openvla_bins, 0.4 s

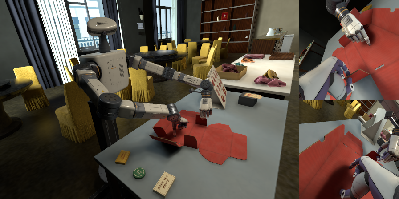R 178 202 953, 9 91 40, 56 -38 73, 44, tips 15 7 124, 15 88 126, 6 44 73, -10 40 65, -21 39 59. L 356 128 996, 16 92 35, 43 -38 82, 0, tips 17 -37 106, 19 -51 108, 6 -44 68, -10 -40 61, -21 -40 55. Base. Camera 597, -8 -91 -40

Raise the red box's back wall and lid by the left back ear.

128 130 129 128 128 128 126 128 128 128 128 128 128 128 128 128 128 128 128 128 128 128 114 117 132 121 134 117 1 128 128 128 129 129 127 128 128 125 128 128 125 128 128 126 128 128 128
